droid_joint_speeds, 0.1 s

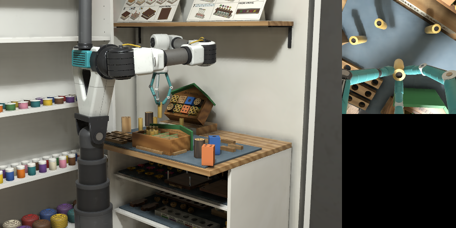R joints 96 8 -85 88 -87 95 -20, 448 134 1015, 1 1 -100, 18 -98 -1, 17, tips 0 -15 198, 13 8 199, -12 7 199. Torso joints 355. Base. Camera -899 -1743 1370, 59 79 -18, 80 -60 0

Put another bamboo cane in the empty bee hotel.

[-0.03, 0.58, 0.05, 0.78, 0.05, 0.02, 0.28, 0.99, 0.000, 0.000, 0.000, 0.000, 0.000, 0.000, 0.000, 0.000, 0.000, 0.000, 0.000, 0.000, 0.00]
